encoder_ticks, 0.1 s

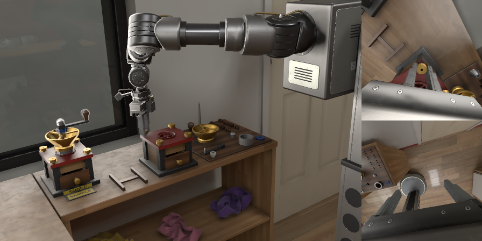R joints 130 40 -115 119 -77 27 166, 454 -283 369, 0 0 -100, 0 -100 0, 110. L joints 101 60 -125 90 -65 6 -21, 488 508 132, 0 0 -100, 62 -78 0, 24. Torso joints 802. Base. Camera -781 1090 674, 81 -47 -35, -52 -85 -5
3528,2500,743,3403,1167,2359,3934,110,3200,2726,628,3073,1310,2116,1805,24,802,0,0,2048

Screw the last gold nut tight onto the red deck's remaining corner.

3524,2499,742,3403,1169,2355,3935,110,3201,2726,614,3074,1327,2114,1482,0,804,0,0,2048
